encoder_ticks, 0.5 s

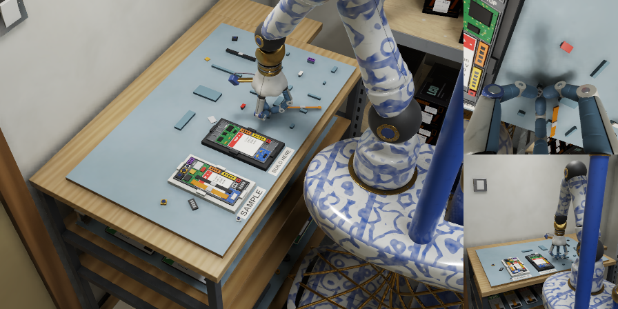R joints 2 19 -18 129 11 32 69, 390 -108 27, 1 0 -100, -13 -99 0, 10, tips 0 -14 132, 11 6 132, -11 6 132. Torso joints 486. Base. Camera -15 966 1120, 29 -61 -74, -91 -40 -3
2072,2270,1845,3518,2171,2415,2838,10,0,-14,132,11,6,132,-11,6,132,486,0,0,2048

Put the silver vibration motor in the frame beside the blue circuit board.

2064,2216,1892,3542,2119,2440,2684,7,0,-13,132,9,5,131,-9,5,131,486,0,0,2048
